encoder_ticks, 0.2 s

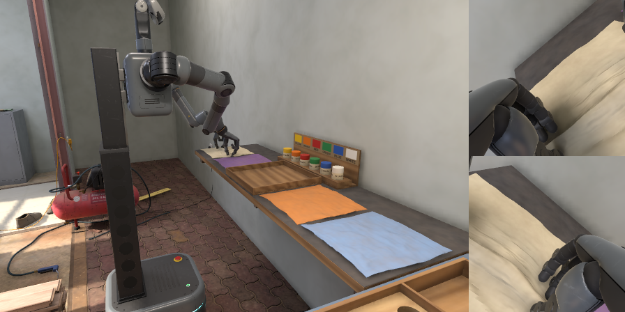R joints 86 -2 -116 75 48 -61 121, 511 189 817, 0 -1 -100, 100 -1 0, 19, tips 16 23 124, 25 67 125, 6 50 125, -13 40 67. L joints 60 85 -113 102 -11 -18 119, 515 370 817, 1 0 -100, -100 1 -1, 19, tips 16 -19 123, 24 -57 124, 6 -54 126, -13 -40 67. Torso joints 710. Base. Camera -104 -1340 1218, 37 90 -25, 92 -39 -1
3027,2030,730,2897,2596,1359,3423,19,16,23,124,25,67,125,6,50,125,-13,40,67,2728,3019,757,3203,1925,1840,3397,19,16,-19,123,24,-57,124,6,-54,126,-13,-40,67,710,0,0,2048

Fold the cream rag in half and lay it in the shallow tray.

3025,2027,726,2891,2594,1359,3424,3,17,39,121,25,62,124,6,47,122,-13,40,64,2727,3016,756,3200,1927,1843,3397,12,17,-28,123,24,-53,124,6,-51,124,-13,-40,66,709,0,0,2048
